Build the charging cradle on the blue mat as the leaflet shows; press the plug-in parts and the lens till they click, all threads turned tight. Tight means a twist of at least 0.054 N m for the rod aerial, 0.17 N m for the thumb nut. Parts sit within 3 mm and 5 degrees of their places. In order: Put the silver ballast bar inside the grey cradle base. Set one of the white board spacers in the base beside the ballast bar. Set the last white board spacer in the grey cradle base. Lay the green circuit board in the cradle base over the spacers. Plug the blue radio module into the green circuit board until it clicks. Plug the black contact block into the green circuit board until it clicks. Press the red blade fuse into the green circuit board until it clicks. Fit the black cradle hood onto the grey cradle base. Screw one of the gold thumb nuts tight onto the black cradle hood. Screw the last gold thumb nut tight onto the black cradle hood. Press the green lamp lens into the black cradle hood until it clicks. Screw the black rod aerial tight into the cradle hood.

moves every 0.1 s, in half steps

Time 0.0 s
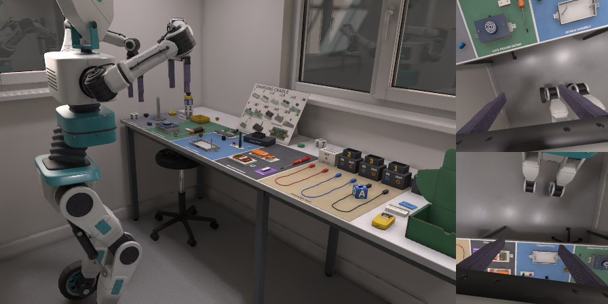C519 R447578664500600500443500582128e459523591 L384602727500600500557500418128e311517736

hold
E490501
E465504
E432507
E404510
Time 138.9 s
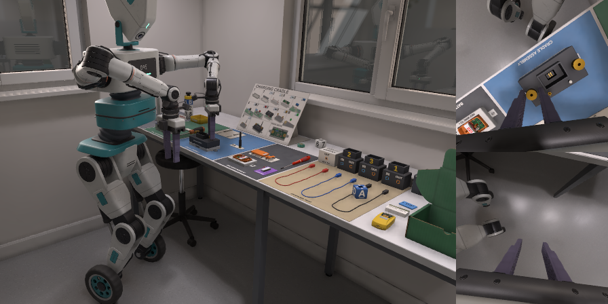C519 R446639605500600500566500425048e395538560 L481645703500600500466500594030e477555775

L500500500502394499500
L500500500500392500500e499502503
L500500500500392500500
L500500500500394500500
L500500500500394500500e499502498
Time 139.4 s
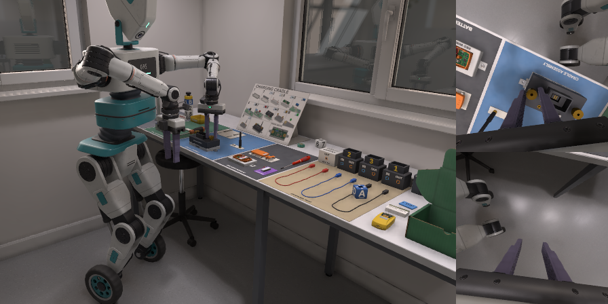C519 R446639605500600500566500425048e395538560 L481645703500600500402500520030e477557775

L500500500500394500500
L499498498500394500500
L500500500500394500500
L501502502500394500500e500500500
L500500500500394500500
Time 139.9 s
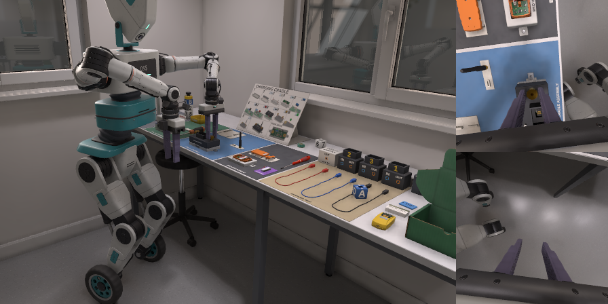C519 R446639605500600500566500425048e395539560 L481645703500600500432500427030e477558776

L499500498500394500500
L500500500500394500500
L500500500500394500500e499500503
L500500500500394500500
L500500500500394500500
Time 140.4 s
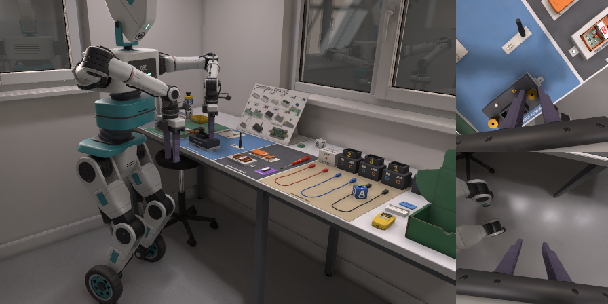C519 R445639605500600500566500425048e395538560 L481645703500600500526500404030e477558776

L500500500500394500500e499504505
L500500500500394500500
L500500500500394500500
L501500502499400498480e499500503
L500500500499432498500
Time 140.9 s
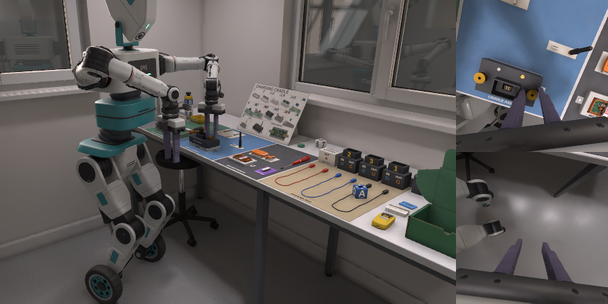C519 R445639605500600500566500425048e395539560 L481645703500600500594500466030e476560776

L500500500500468500500
hold
L500500500500498500500
hold
hold
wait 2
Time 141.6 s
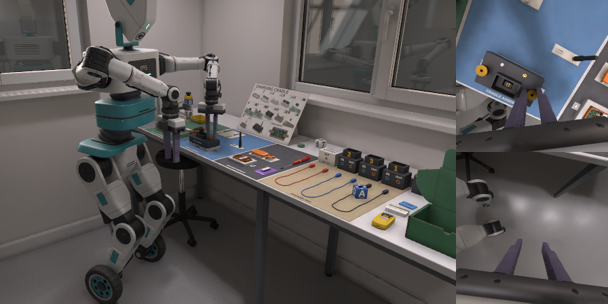C519 R446639605500600500566500425048e395539560 L481645703500600500597500474023e476560776

L499500498500546500500
L499500498500592500500
L497500499498606501500e501496502
L497500499499608503500
L498500501500608500500
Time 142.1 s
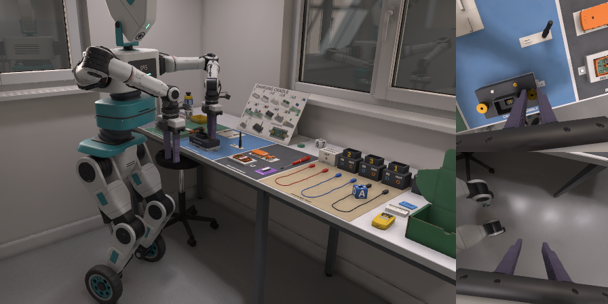C519 R446639605500600500566500425048e395538560 L482645703500600500544500410023e476559776

Re500500500 L498500501500608500500e501492497
L498500501500608500500
L498500501500608500500
L498500501500608500500
L498500501500608500500e501490497
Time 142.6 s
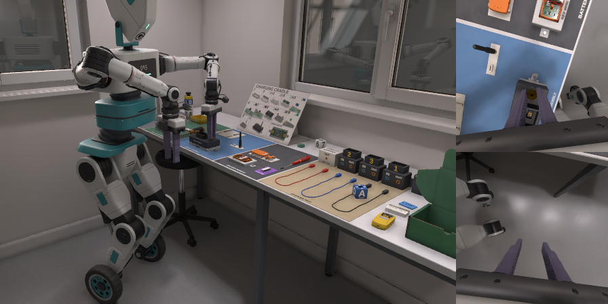C519 R446639605500600500566500425048e395539560 L481645703500600499446499416022e476558776

L498500501502608499500
L498500501502608499500
L498500501500608500500
L499500503500606500500
L499500503502606499500e501494495
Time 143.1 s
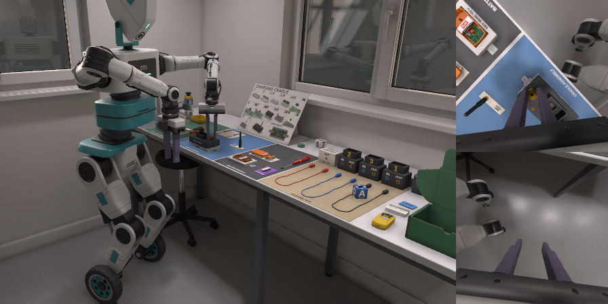C519 R445639605500600500566500425048e395538560 L481645703500600500400500503022e476557776

L499500503502608499500
L499500503500608500500e500492500
L499500503500608500500
L499500503500608500500
L499500503500608500500
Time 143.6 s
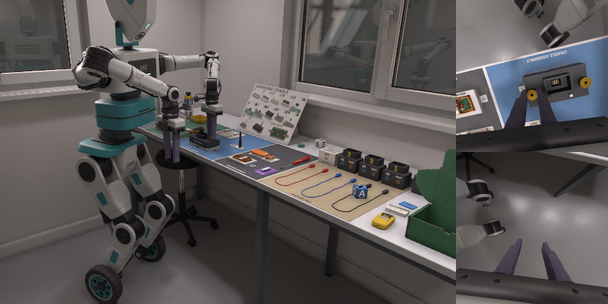C519 R446639605500600500566500425048e395538560 L481645703500600500452500587022e477556775

L499500503500608500500e500494500
L501500502500606500500
L500500500500606500500
L501500502499608498500e499494498
L500500500500608500500
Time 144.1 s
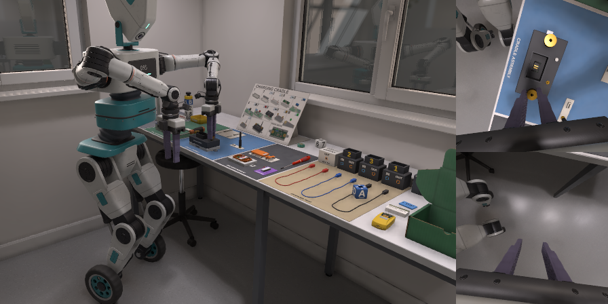C519 R445639605500600500566500425048e395538560 L481645703500600500550500587022e477555775

L498500501500608500510
L500500500500608500509
L500500500500592500500e501494497
L500500500500516500500
L500500500500436500500
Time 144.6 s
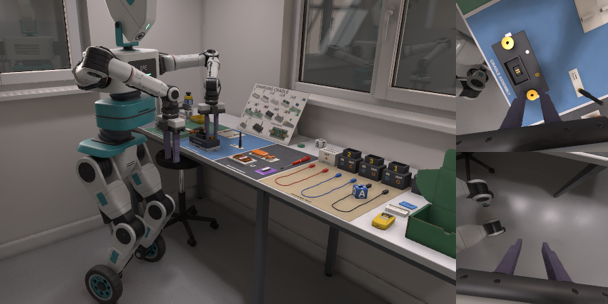C519 R445639605500600500566500425048e395539560 L481645703500600500588500548031e477554774

L500500500500400500500
L500500500500394500500e500500500
L501500502500394500500
L500500500500394500500
L500500500500394500500
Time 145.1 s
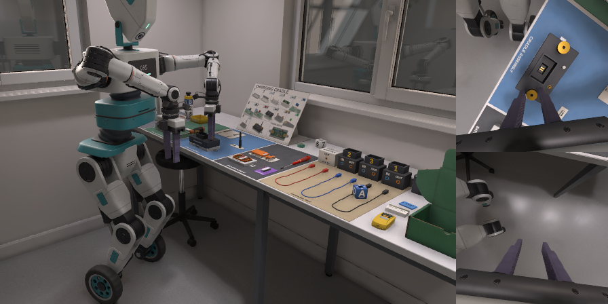C519 R446639605500600500566500425048e395538560 L481645703500600500506500600031e477555775

L500500500500394500500e500500500
L500500500500392500500
L500500500500394500500
L500500500500394500500e500502500
L500500500500394500500
